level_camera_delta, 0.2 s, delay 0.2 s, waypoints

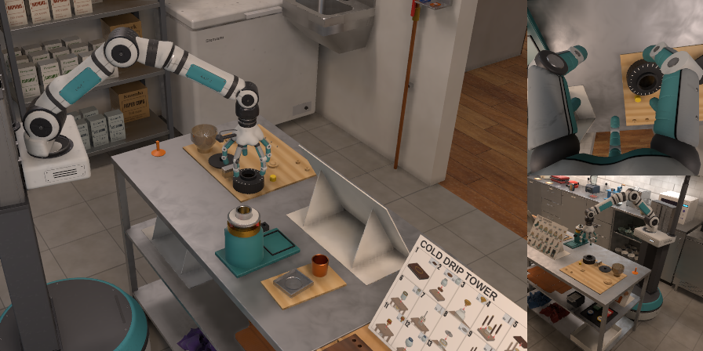R -42 1199 1939, 0 100 -1, 47 1 88, 127, tips 0 -72 147, 68 -22 146, 42 58 147, -42 58 147, -68 -22 147. Base. Camera 2146, 1 54 84, 100 -1 0

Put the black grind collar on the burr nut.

R502554591500500499501t500500500i500500500m500500500r500500500l500500500 B500501500
